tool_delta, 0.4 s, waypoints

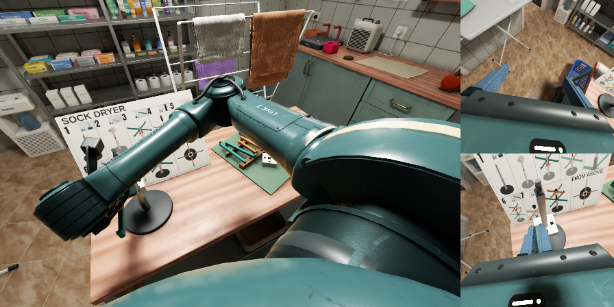R -266 356 276, -30 64 71, 91 -2 41, 8. L -560 228 -138, -62 63 46, 59 0 81, 110. Base. Head -43 44. Camera 555, 0 69 72, 100 0 0

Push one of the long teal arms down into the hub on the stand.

R497517506499500501492 L500500500 B500500500
